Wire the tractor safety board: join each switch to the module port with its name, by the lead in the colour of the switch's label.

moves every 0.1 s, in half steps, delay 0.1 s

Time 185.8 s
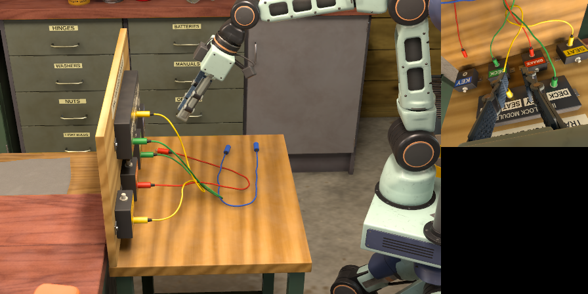C531 R480699622450587499502500400030e601627612

R513564600500514498500
R498572594502516500500
R488578592502516500500
R476580583500516500500e433518513
R467582578500516500500
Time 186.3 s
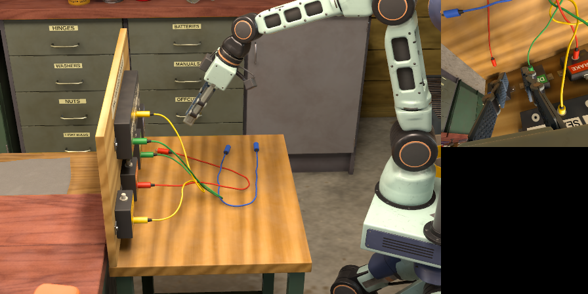C531 R482720651451587506488500401030e596629616

R458584570502514500500
R455586565502514500500
R455578551502512500500
R461562534501508502500
R478532515501504502500
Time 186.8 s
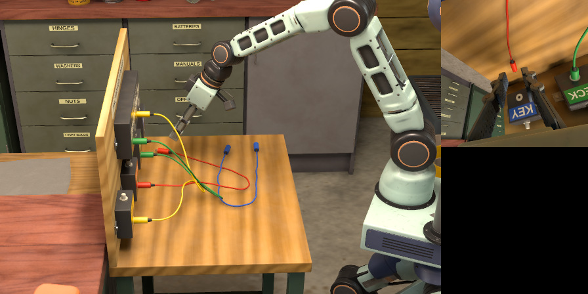C531 R472740667452587512476500403030e574637622

hold
R499498498
hold
hold
hold
R490524498
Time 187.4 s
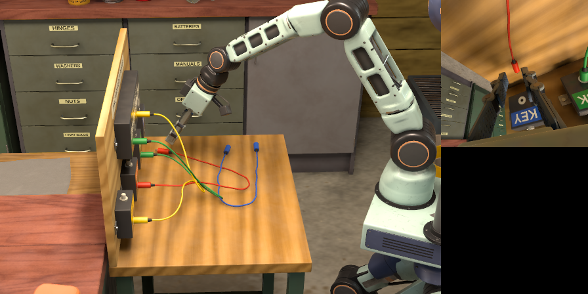C531 R469744669452587513475500403030e570640624

R480546499
R477548503
R483534504
R485526503
R485522504
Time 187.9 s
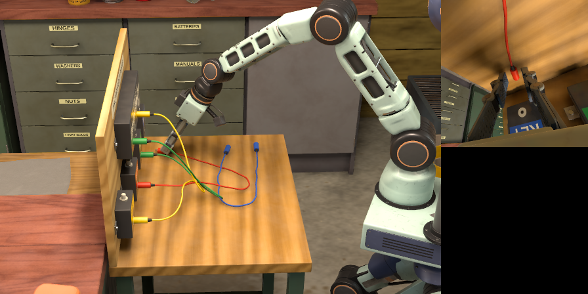C531 R465753670452587513475500403030e564644626

R489512503
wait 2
R500504500500500500490
R500502500500500500490
R500502500500500500490
hold
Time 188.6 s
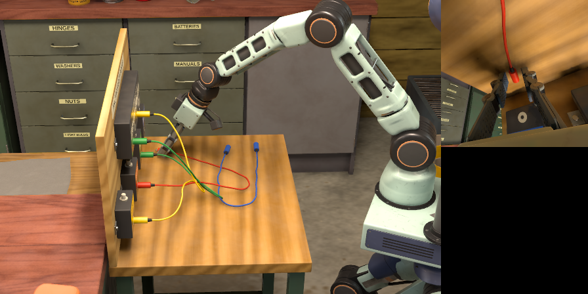C531 R463756670451586513475500403030e562646627

hold
R500502500500502500478
hold
hold
hold
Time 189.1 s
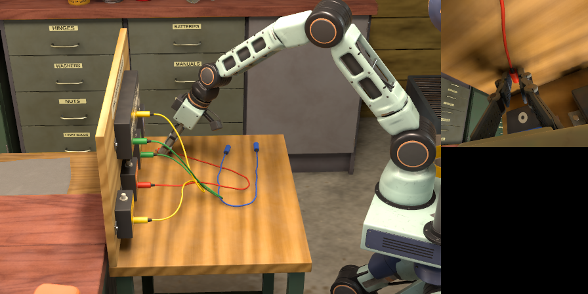C531 R463756670451586513474500403015e562646627

R507472496
R514442491500498500500
R519412480500492500500
R520404470500488500500
R518398461500486500500
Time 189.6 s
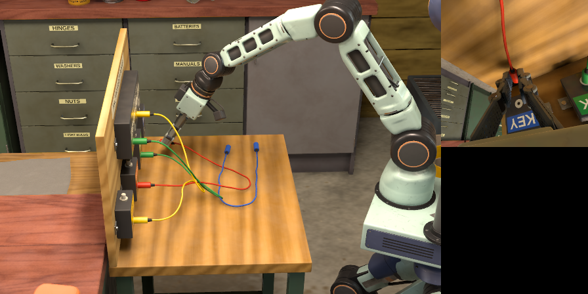C531 R466745668451586512477500403013e568641624

R517398457500484500500
R511402455499484498500
R505402452500482498500
R498404448500482500500
R488412448500482500500
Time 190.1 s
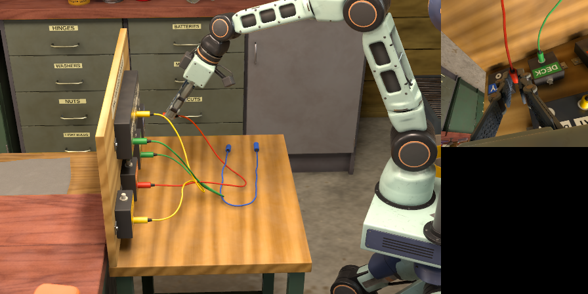C531 R469720657450586506489500401013e582633619

R469440458498482500500
R458474471498488500500
R468494486500494502500
hold
R500498500
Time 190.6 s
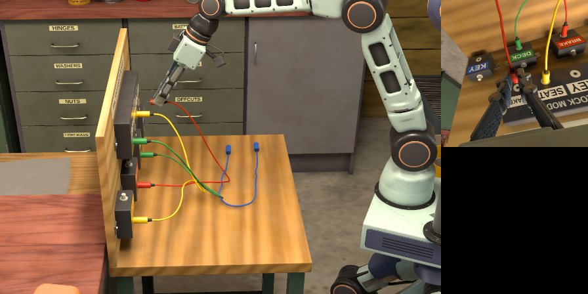C531 R463704647450587498503500400013e580634619

hold
hold
hold
R491502504500500498500
R480502507
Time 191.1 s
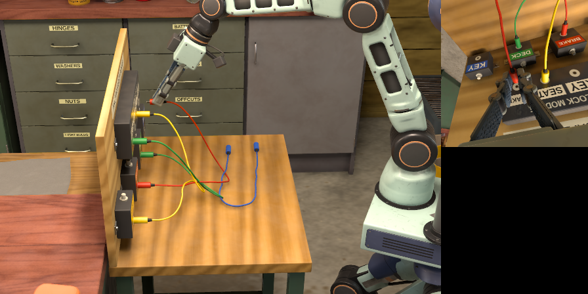C531 R462704647449586498504500400013e581634619

R478504507
R483500502
R486498499
R484498498500500502500
R484500498
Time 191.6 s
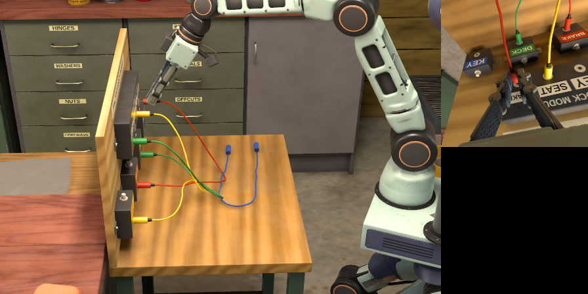C531 R458704648450587499504500400013e576636620

R485502501
R482500500
R480500499
R484500500501500504500
hold
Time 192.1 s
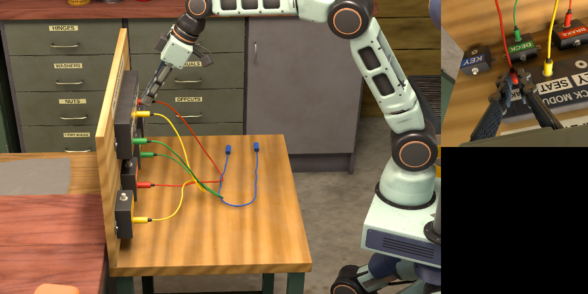C531 R455704647450587498504500400013e572638620

hold
R494500501500500502500
R502500500
hold
R502500500500500500500
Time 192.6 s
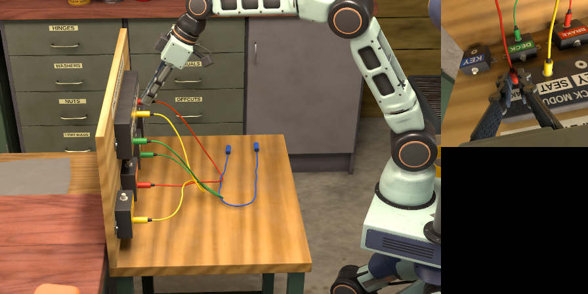C531 R455704647450586498504500400013e573637620

hold
hold
hold
R502500500500500498516
hold
hold
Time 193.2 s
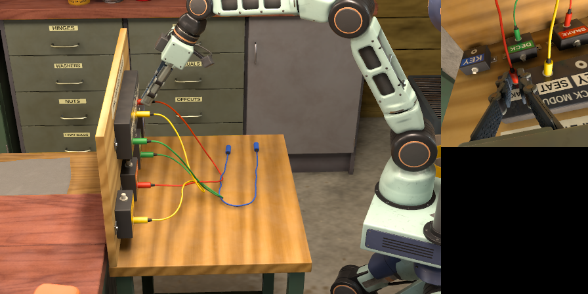C531 R455704647450586498504500400013e573637620

R502500500
hold
hold
hold
hold
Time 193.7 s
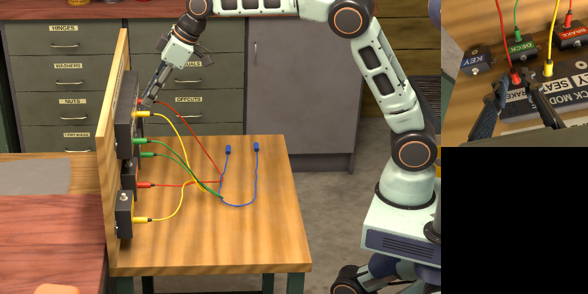C531 R455704648450587498504500400030e573638620

hold
R498500500
R502496500
R518476500500502500500
R540458504500508500500
R568472506500526500500
R590500511500542500500
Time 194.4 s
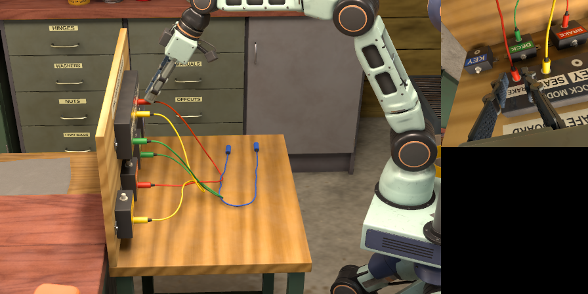C531 R458701648450587499503500400030e577635619

R596524513500548500500
R591536516500550500500
R585546516499550498500
R582550518499552498500
R573556520499554498500
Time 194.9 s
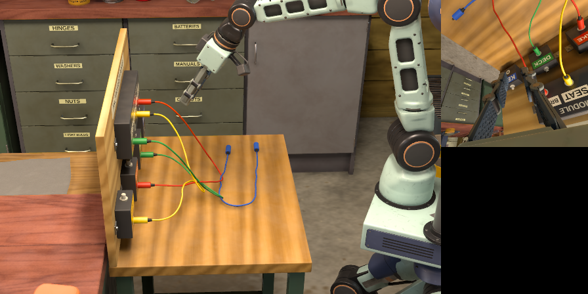C531 R481704651453586518464500407030e599628613

R565560520500554500500
R559564520500556498500
R553566521499556498500
R542572522498558500500
R536574523500558500500
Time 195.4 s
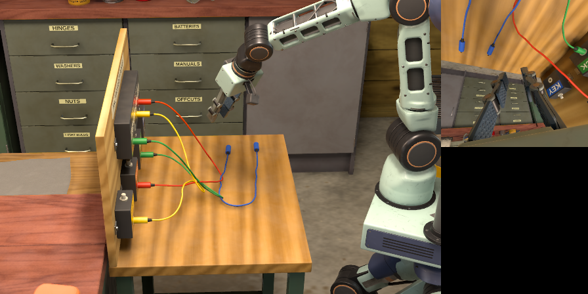C531 R501722657470587540420500440030e602627612

R523572524500558500500e426518476
R513572524498556500500
R505562522498550500500
R501548523500540500500
R499526512500522500500
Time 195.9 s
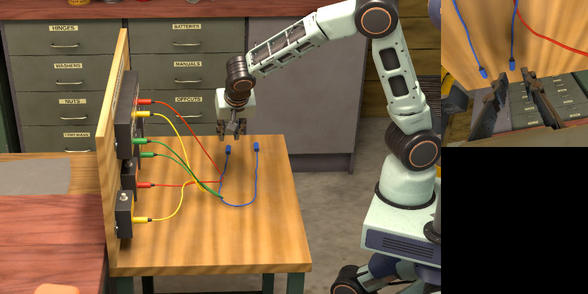C531 R507741663494587549401500488030e582633607

hold
hold
R500500500
hold
hold
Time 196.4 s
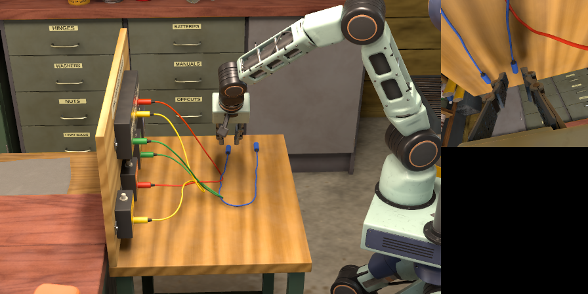C531 R507744665499587550400500498030e577635606

R498500500
hold
hold
hold
R500522510500510500500
R497544520500518500500
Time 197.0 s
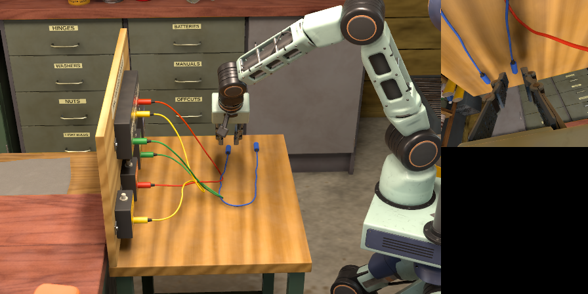C531 R507745665499587550400500499030e577635606

R497546522500512500500
R499536520
R502528517
R502522517
R502512511
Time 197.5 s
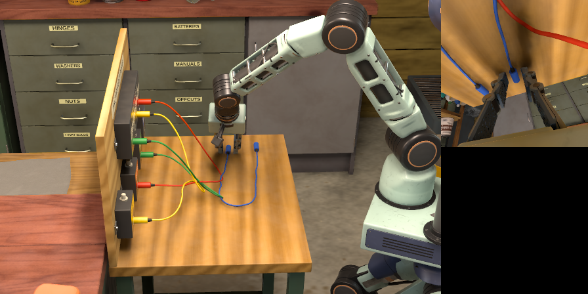C531 R507755670503587550400500506030e568640607

hold
hold
R501506502502500500490
R500504500502500500490
R500504500500500500472
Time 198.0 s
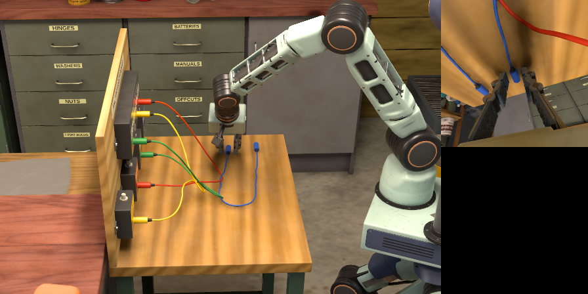C531 R507755671504587550400501507024e567641607

R498502500
hold
hold
hold
hold
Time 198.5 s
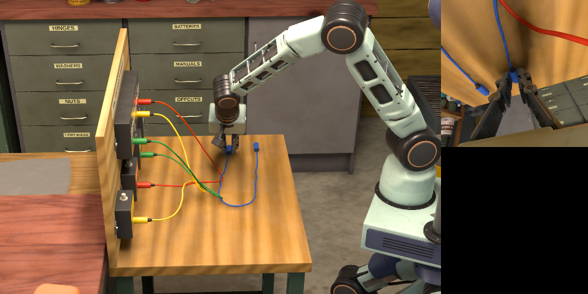C531 R507755671504587550400501507014e567641607

R495476495500494500500
R490452491500486500500
R479446493500470500500
R466456498500454500500
R456468502500446500500
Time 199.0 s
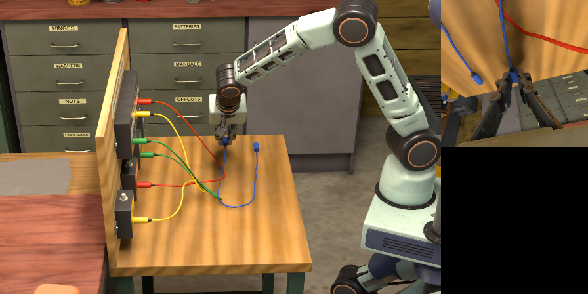C531 R504747669497587550400500494013e573637608

R452472503500442500500
R449478506502442500500
R447482508501444502500
R445484507500444502500
R444486509500444500500
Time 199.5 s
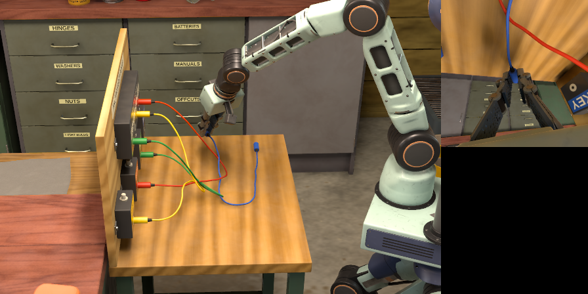C531 R490740671471587541419501441013e580634614

R444488511500442500500
R444492511500442500500
R444494511500442502500
R442496511500442502500
R442500511500442500500
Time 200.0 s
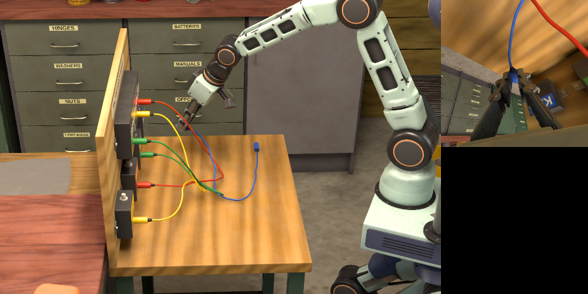C531 R476738673456587522456500410013e579636629

R442504509502444500500
R449508506501452502500
R460508505500462502500
R477506503500478502500
hold
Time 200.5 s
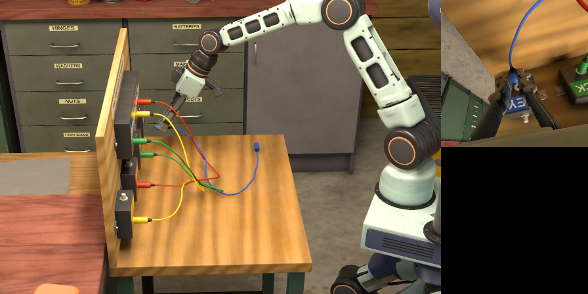C531 R461739675450587499502500400013e574645648

hold
hold
hold
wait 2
R502498499
hold
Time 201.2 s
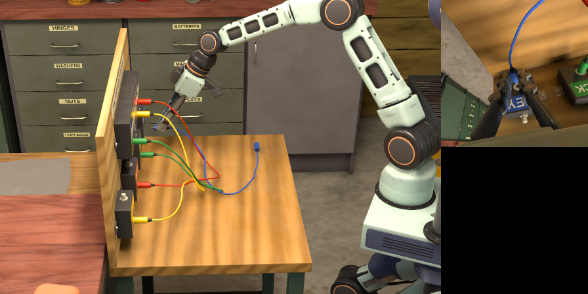C531 R461739675450587498503500400013e573646649

R500500500
hold
hold
R491500504500498498500
R482502506
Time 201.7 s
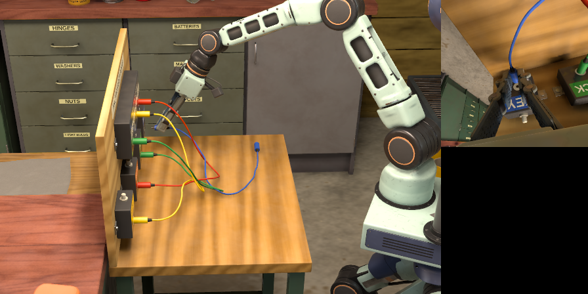C531 R461739675450587498503500400013e574646649

R479504503
R482502500
R485498501
R485500501
R486500499
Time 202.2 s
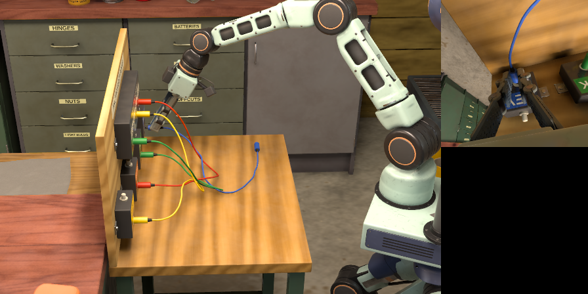C531 R456740676451587498504500400013e569649650

R484500498
R482500500
R482500500
R485500501
R487500501
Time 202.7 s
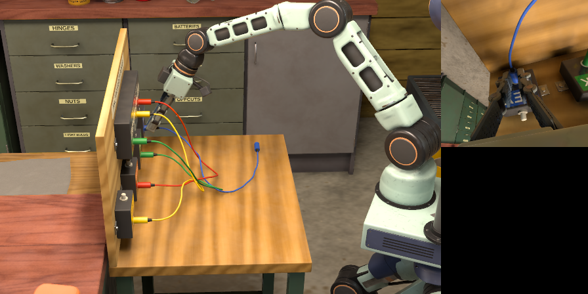C531 R454740676452588498504500400013e567652650

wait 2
R496500501
R502500500
hold
R502498500
hold
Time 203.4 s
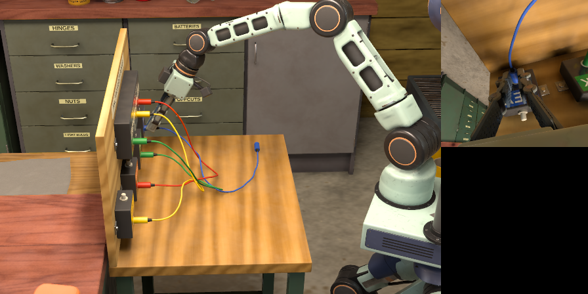C531 R454740676451587498504500400013e567651650

hold
R502498500500500498516
hold
R500500500
hold
hold
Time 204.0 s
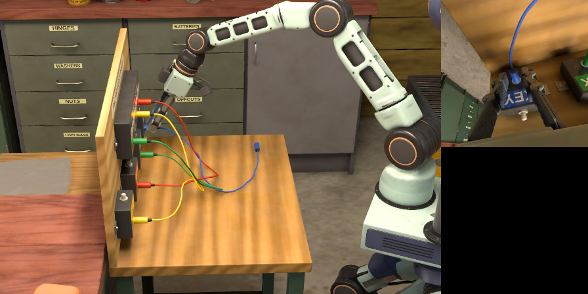C531 R454739676452587498504500400030e567651650

hold
R508488500
R525464500
R548452497500514502500
R571462495500534502500
R585480490500546500500
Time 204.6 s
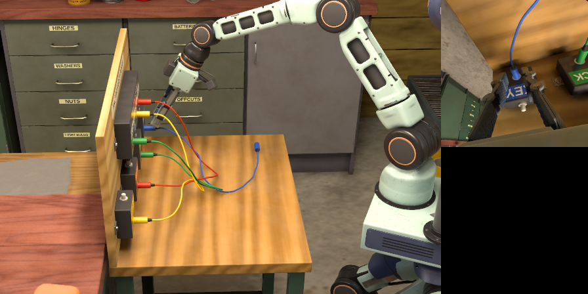C531 R457735676451587499503500400030e573646647

R590494487498550500500
R589502489498550500500
R592506487500552498500
R592510487500552498500
R589514489500552498500
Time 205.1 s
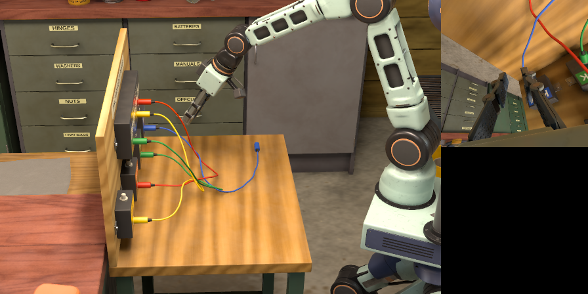C531 R481731673454587519460499408030e588632627

R591516491499552498500
R589516491499552498500
R584520492500552498500
R584522492500552498500
R584524494500552500500
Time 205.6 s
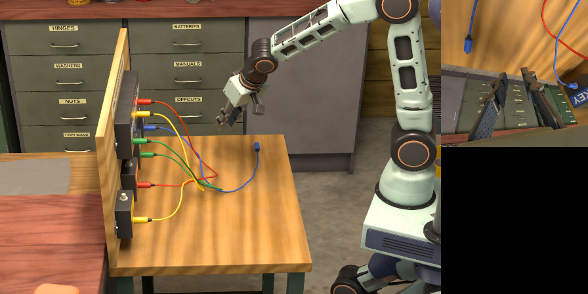C531 R507736670470587540419500441030e598628616

R581528497500554500500
R566530500500550498500
R550532504499540498500
R530524505498526500500
R514512503
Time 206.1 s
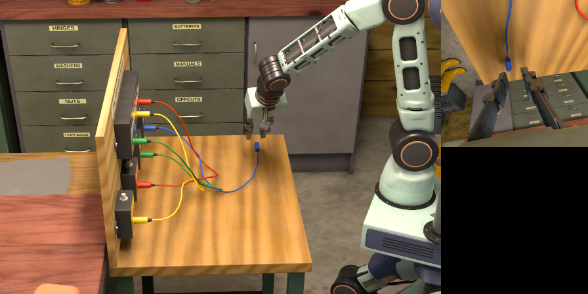C531 R526742669489586549402500479030e599628615

hold
hold
hold
R494522507500514500500
R491544512500526500500
